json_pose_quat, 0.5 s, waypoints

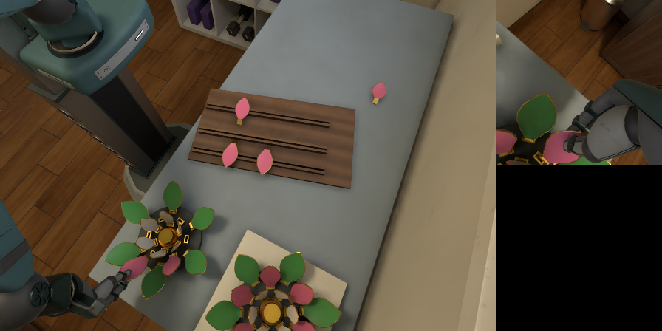R 438 -420 110, 2 60 -80, -4 -80 -60, 0, tips 15 41 124, 21 55 125, 4 54 125. Base. Camera 701 -266 710, -21 32 -92, 89 46 -4
{"arm": {"position": [0.438, -0.420, 0.110], "rotation": [0.318, -0.948, 0.021, -0.006], "gripper": 0.000, "thumb": [0.015, 0.041, 0.124], "index": [0.021, 0.055, 0.125], "middle": [0.004, 0.054, 0.125]}, "base": [0.000, 0.000, 0.000]}

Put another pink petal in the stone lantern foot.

{"arm": {"position": [0.439, -0.416, 0.104], "rotation": [0.317, -0.948, 0.018, -0.006], "thumb": [0.016, 0.049, 0.122], "index": [0.021, 0.052, 0.124], "middle": [0.004, 0.051, 0.124]}}
